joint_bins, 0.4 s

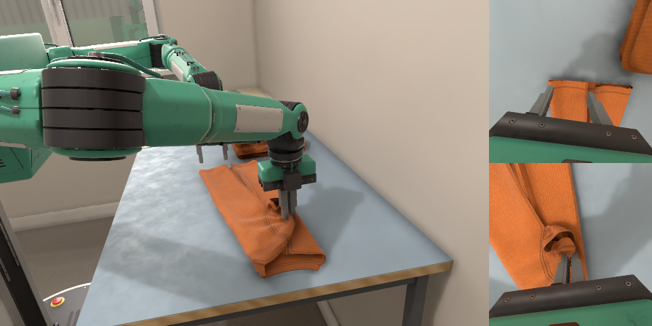R joints 95 43 -111 85 -85 72 -49, 660 -293 29, 0 1 -100, 100 -1 0, 4. L joints 91 23 -101 101 89 -80 -16, 544 33 54, -1 0 -100, 100 -7 -1, 61. Torso joints 532. Base. Camera 461 -898 428, 17 90 -40, 97 -22 -9

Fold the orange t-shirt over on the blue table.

130 129 129 130 129 131 128 9 128 128 128 128 128 128 128 141 128 128 128 128
